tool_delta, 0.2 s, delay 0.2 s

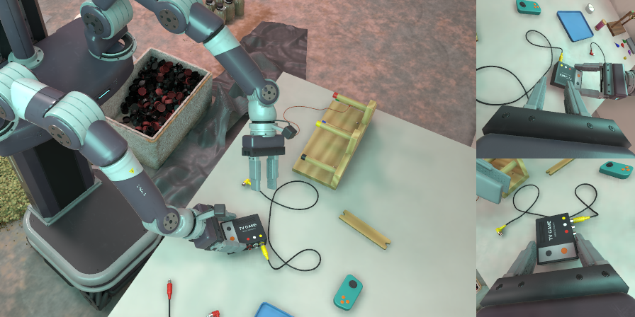R 50 1087 598, 73 65 23, 29 1 -96, 75. L 119 1019 694, 5 68 -73, -88 -31 -35, 37. Camera 1125, 4 80 60, 100 -6 0

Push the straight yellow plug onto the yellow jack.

R512515512473500522490 L500500500
